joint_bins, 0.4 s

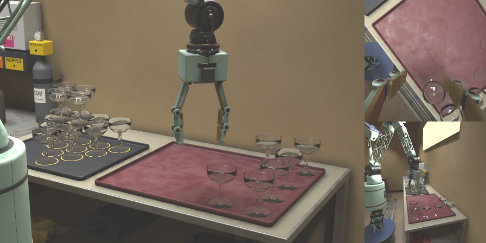R joints 43 32 124 3 24 -86, 478 -412 969, 1 2 -100, 64 -76 -1, 106. Torso joints 160. Base. Camera -1003 -1030 1459, 88 40 -27, 42 -91 1

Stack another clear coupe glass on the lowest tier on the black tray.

147 141 116 131 127 108 154 128 128 128 128
